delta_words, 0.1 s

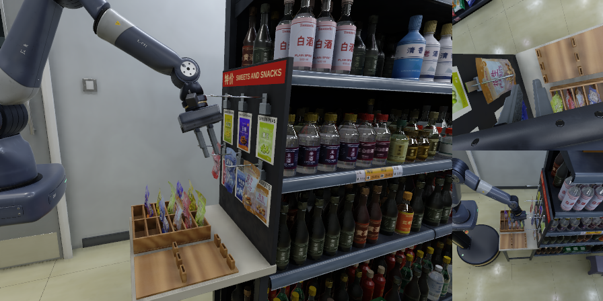R -36 152 651, 34 93 -16, -89 27 -36, 19. Camera 1203, 1 22 98, 100 -3 0

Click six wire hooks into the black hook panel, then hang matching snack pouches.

R right 40 down 2 away 12 tipright 1
